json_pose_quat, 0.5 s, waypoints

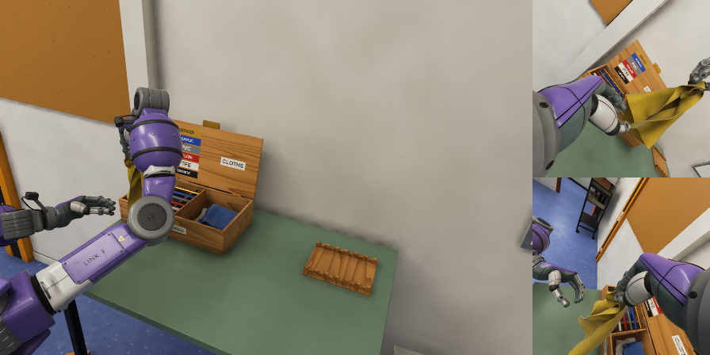R 575 -67 347, 5 12 -99, 41 90 14, 0, tips 15 39 125, 21 52 126, 4 50 126, -13 48 122. L 515 -21 189, 50 -86 -9, -85 -51 14, 24, tips 15 -27 125, 21 -66 125, 4 -67 125, -13 -67 122. Base. Camera -154 -777 787, 83 33 -46, 40 -91 6
{"right": {"position": [0.575, -0.067, 0.347], "rotation": [0.013, 0.213, 0.975, 0.067], "gripper": 0.000, "thumb": [0.015, 0.039, 0.125], "index": [0.021, 0.052, 0.126], "middle": [0.004, 0.050, 0.126], "ring": [-0.013, 0.048, 0.122]}, "left": {"position": [0.515, -0.021, 0.189], "rotation": [0.376, 0.664, -0.323, 0.559], "gripper": 0.024, "thumb": [0.015, -0.027, 0.125], "index": [0.021, -0.066, 0.125], "middle": [0.004, -0.067, 0.125], "ring": [-0.013, -0.067, 0.122]}, "base": [0.000, 0.000, 0.000]}

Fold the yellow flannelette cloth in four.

{"right": {"thumb": [0.016, 0.051, 0.120], "index": [0.020, 0.044, 0.123], "middle": [0.005, 0.046, 0.123]}, "left": {"position": [0.518, -0.026, 0.188], "rotation": [0.385, 0.654, -0.336, 0.557], "gripper": 0.022, "thumb": [0.015, -0.028, 0.125], "index": [0.021, -0.065, 0.125], "ring": [-0.013, -0.066, 0.122]}}
